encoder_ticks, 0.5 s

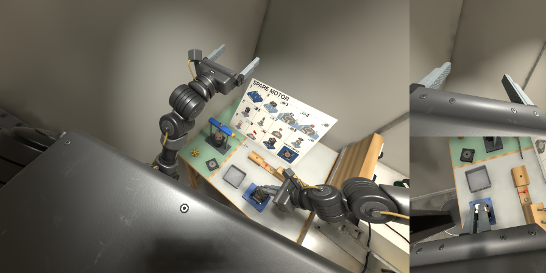R joints 77 42 -124 131 -22 -33 -104, 348 -126 156, 14 52 -84, 96 -27 0, 6. L joints 15 -1 -9 140 -13 -52 -162, 544 138 522, 93 -30 20, -32 -95 7, 110. Torso joints 929. Base. Camera 112 30 770, 48 24 -85, 44 -90 0
2927,2523,636,3538,1798,1675,870,6,2214,2036,1944,3640,1900,1460,199,110,929,0,0,2048

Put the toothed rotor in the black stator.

2902,2523,639,3519,1814,1676,843,0,2214,2037,1944,3640,1900,1461,200,110,929,0,0,2048
